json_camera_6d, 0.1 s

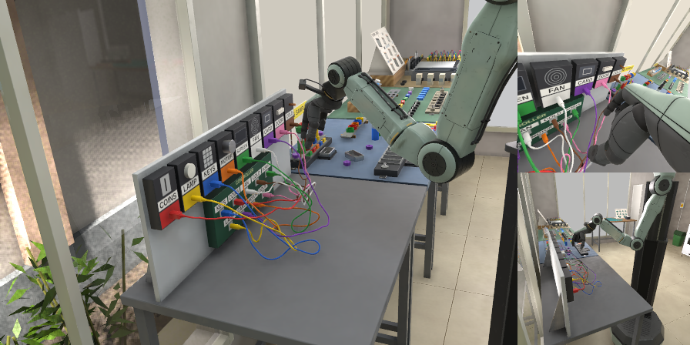R 143 -103 1455, -24 90 35, -5 -38 93, 47, tips 20 11 149, 19 102 150, 8 52 90, -13 49 79. Base. Camera 1550, -8 -93 -36
{"arm": {"position": [0.143, -0.103, 1.455], "rotation": [-0.969, -0.203, -0.138, -0.053, -0.376, 0.925], "gripper": 0.047, "thumb": [0.020, 0.011, 0.149], "index": [0.019, 0.102, 0.150], "middle": [0.008, 0.052, 0.090], "ring": [-0.013, 0.049, 0.079]}, "base": [0.000, 0.000, 0.000]}

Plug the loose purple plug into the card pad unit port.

{"arm": {"position": [0.171, -0.090, 1.413], "rotation": [-0.935, -0.102, -0.340, -0.291, -0.329, 0.898], "gripper": 0.047, "thumb": [0.020, 0.011, 0.148], "index": [0.020, 0.102, 0.150], "middle": [0.008, 0.053, 0.089], "ring": [-0.013, 0.049, 0.079]}, "base": [0.000, 0.000, 0.001]}
